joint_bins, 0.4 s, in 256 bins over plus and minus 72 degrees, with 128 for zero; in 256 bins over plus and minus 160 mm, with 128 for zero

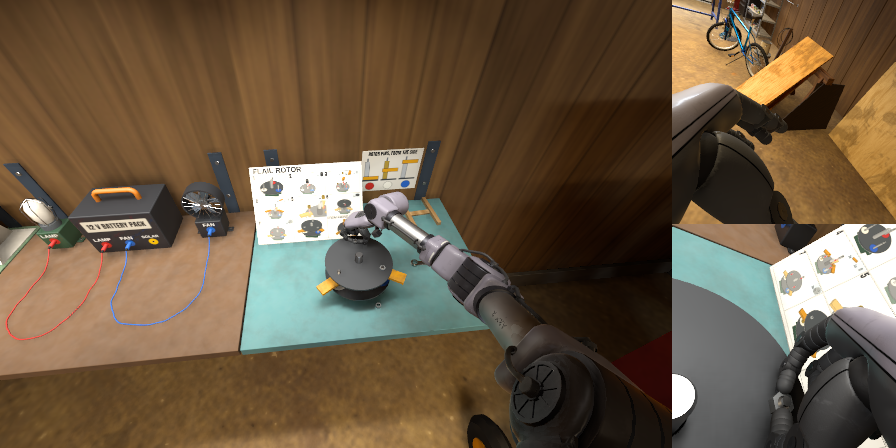R joints 15 52 64 66 -56 -29, 490 -653 121, 0 0 -100, 100 7 0, 5, tips 15 30 108, 22 57 110, 5 43 65, -12 41 57, -27 38 53. L joints 46 6 103 -55 -106 98, 538 460 522, 71 41 -57, 50 -87 0, 96, tips 15 12 123, 26 -105 124, 5 -106 125, -16 -106 122, -40 -102 103. Torso joints 577. Base. Head -58 45. Camera 203 -69 853, 37 -60 -71, -85 -53 0

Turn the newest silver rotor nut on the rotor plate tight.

119 127 139 105 135 169 0 128 129 127 128 128 128 128 129 127 128 129 127 128 128 128 128 128 128 128 128 128 255 128 128 128 128 128 128 128 128 128 128 128 128 128 128 128 128 128 128 128 128 128
